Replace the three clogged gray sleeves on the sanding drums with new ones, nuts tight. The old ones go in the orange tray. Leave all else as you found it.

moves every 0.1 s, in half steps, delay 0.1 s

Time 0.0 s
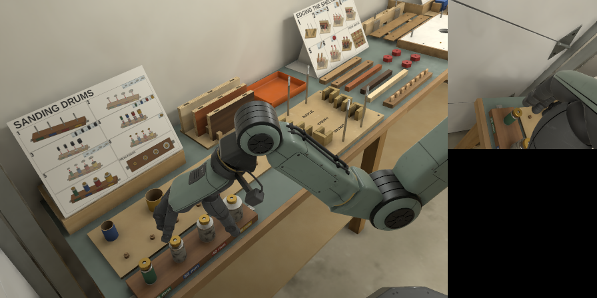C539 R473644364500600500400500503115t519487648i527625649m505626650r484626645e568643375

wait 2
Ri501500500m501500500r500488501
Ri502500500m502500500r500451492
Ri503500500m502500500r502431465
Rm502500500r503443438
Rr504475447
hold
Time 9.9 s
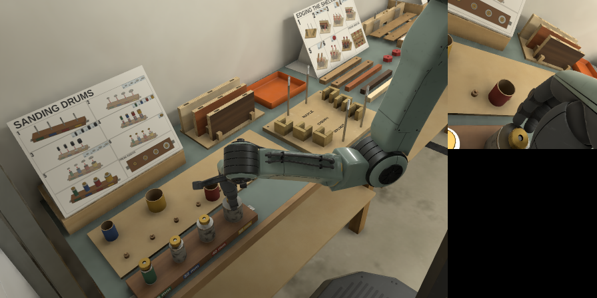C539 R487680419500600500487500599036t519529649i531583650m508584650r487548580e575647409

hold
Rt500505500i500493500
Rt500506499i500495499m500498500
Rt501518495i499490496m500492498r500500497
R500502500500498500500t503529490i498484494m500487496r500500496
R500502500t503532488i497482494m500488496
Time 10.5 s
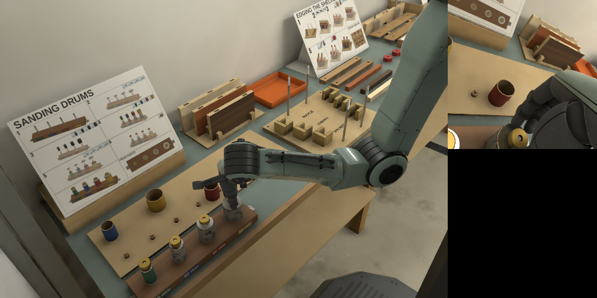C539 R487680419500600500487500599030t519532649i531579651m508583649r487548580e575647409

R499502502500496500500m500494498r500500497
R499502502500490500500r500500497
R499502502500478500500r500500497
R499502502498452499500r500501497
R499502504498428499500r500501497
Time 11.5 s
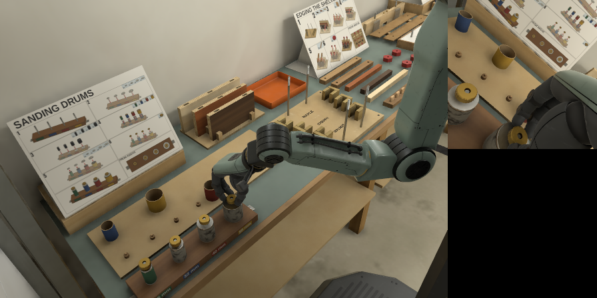C539 R488680419500600500426500567020t520537648i531581651m508573647r487550569e595649414

R497502501497440501500
R498502499497442501500
R498502499500448500500t505530489
R498502499500466500500
hold
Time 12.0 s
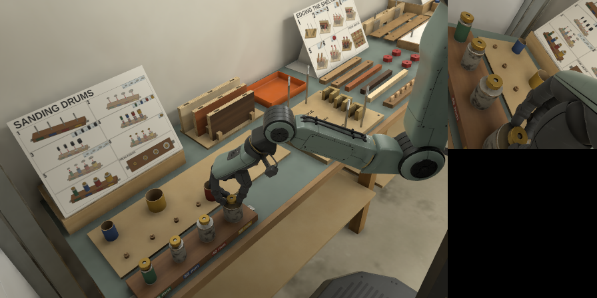C539 R487680419500600500401500513020t520537648i532580651m508573647r487552568e599649414

hold
hold
Rt502515496i498488497m500497499
R496504499499500497500t500499500i500499500m500499500
R484504497500500487500i500501500m500501500
R473502500498500479500
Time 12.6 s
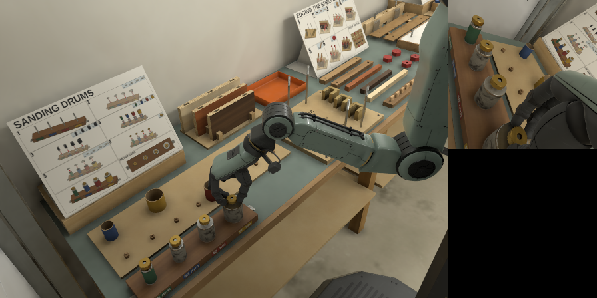C539 R487680419501600500400501508022t520535648i532580651m508573647r487552568e599649414

R474502510499498483500t500502499i500504500m500502500
R476502522t501505499m500502500
R474498523t500508498i500505500m500503500
R468498515t500512498i500503500m500502500
R464498501t502514497m500501500
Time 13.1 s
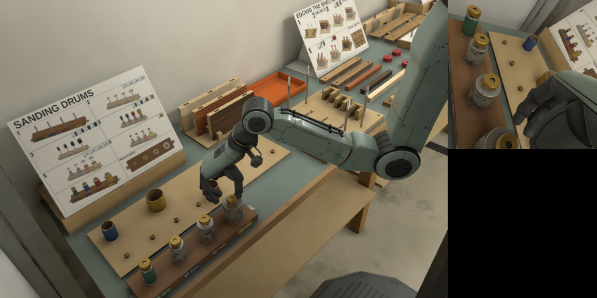C539 R482680423511599499401511506037t518523649i532584651m508576647r487552568e586649416

R465498485t505515497m500499500
R478498470500502500500t508513498
R494498467t508506499r500500501
R509498471t505500500
R521498480t500495502i500499500m500502501r500499503
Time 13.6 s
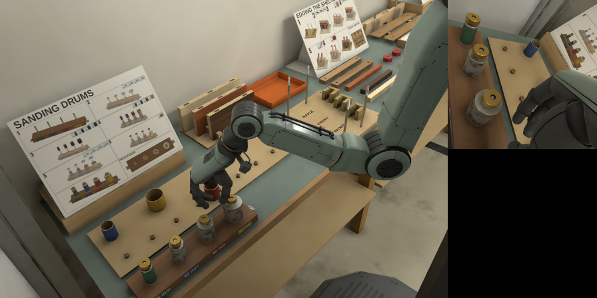C539 R477680418511599500401511507021t522540646i532585651m508575647r486552568e581648416

R526500491t498493502
R528502503t496491503
R529502515t495489502
R522502528t492487502
R509502537t489488502
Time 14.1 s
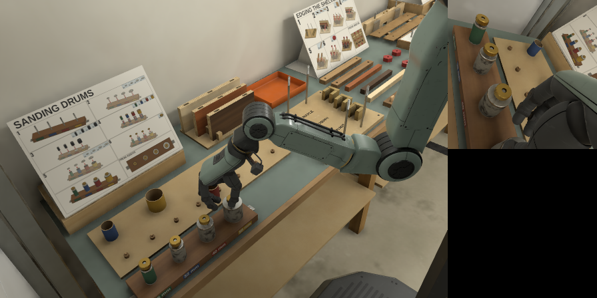C539 R483679416511599499401511507025t529537648i532584651m508577648r487551571e587649415

R493502540t486493501
R478500531t489501499
R468500515t495505499
R470500497t500506499
R474498483t502506499
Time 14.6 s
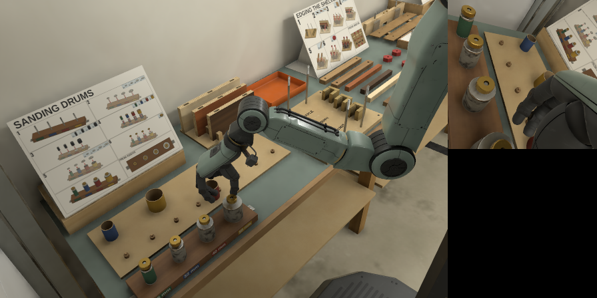C539 R479680423511599499401511507035t513526649i532584651m508577648r487551571e584649416

R485498474t505506499
R495498469t509506500
R508502467t512502500
R522502469t513498501
R533502483t510494502
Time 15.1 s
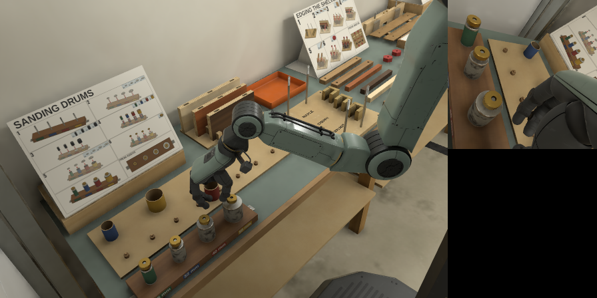C539 R477679417511599499401511507021t517540646i532584651m508577648r487551571e581648415

R535502501t506491503
R530502518t501490503
R521502528t497491502
R507502532t493493501
R493502534t492497500
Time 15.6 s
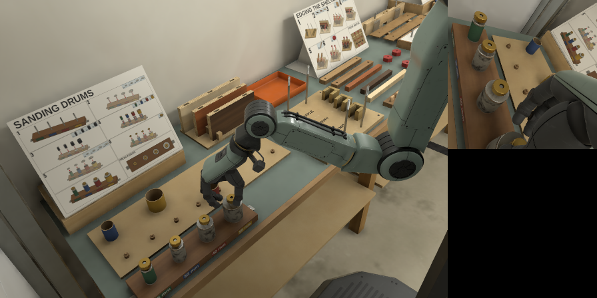C539 R484679418511599499401511507033t530528649i532584651m508577648r487551571e588649415

R480500529t490502499
R469500517t490509499
R466498502t493514498
R469498486t499516498
R479500472t504515498
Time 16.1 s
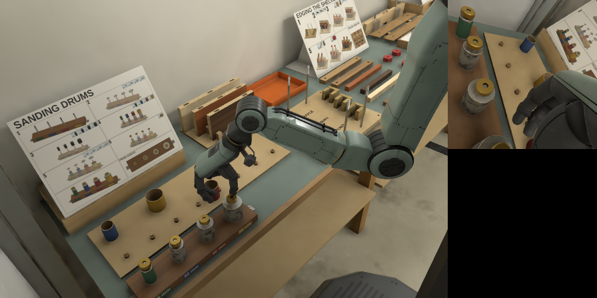C539 R479680423511599499401511507039t513523649i532584651m508577648r487551571e583648416

R493498464t508511499
R510500468t509504500
R522502476t507499501
R530502491t504496501
R532500504t502493502
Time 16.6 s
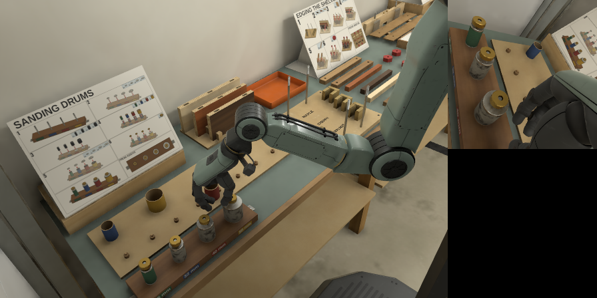C539 R479679415511599499401511507019t522542646i532584651m508577648r487551571e583648415

R528502517t499491502
R521502528t495488502
R510502535t491488502
R496502539t488490502
R479502533t487498500
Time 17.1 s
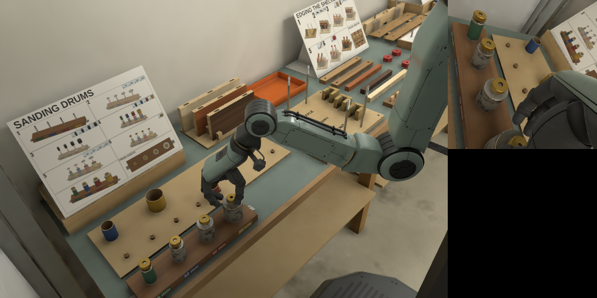C539 R484679419511599499401511507036t529526649i532584651m508577648r487551571e588649415

R467500519t489506499
R464498501t493511498
R469498486t498512498
R481498475t504511498
R494498467t508509499
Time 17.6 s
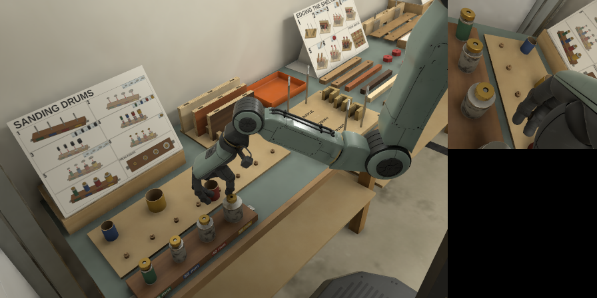C539 R478680422511599499401511507033t510528648i532584651m508577648r487551571e582648416

R508500467t510505500
R521502473t510499502
R530502486t509495502
R535502503t506491503
R532502517t502489502
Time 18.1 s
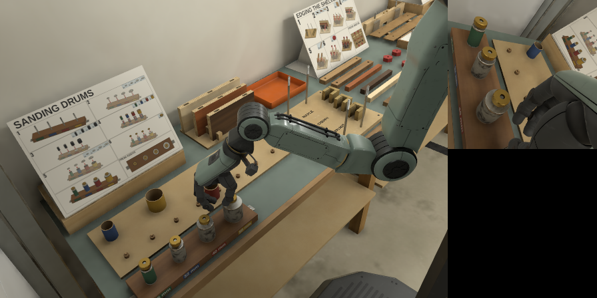C539 R480679415511599499401511507019t524543646i532584651m508577648r487551571e584649415

R527502526t497488503
R516502522t493490502
Rt491494501
Rt491498500
Rt494501499
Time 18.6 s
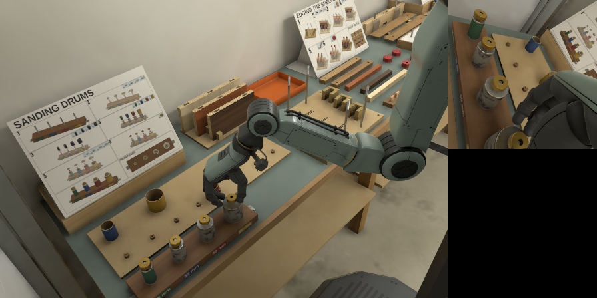C539 R485679419511599499401511507034t523528649i532584651m508577648r487551571e589649415

R497500501t495503499
R491500514t497505499
R483498526t498506499
R474498523t498508499
R467498512t500510499
